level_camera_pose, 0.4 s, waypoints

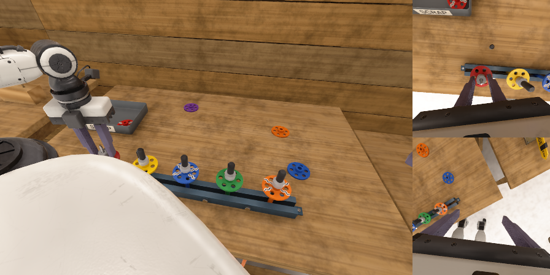R 373 221 148, 0 100 0, 66 0 -75, 128. L -291 391 372, 0 100 0, 100 0 2, 37. Base. Head 49 42. Camera 514, 0 67 74, 100 0 0
R593555287500600500566500425128 L427598343500600500600500502037 B500500500 E500500

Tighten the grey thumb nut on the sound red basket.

L427597343500600500556500583037
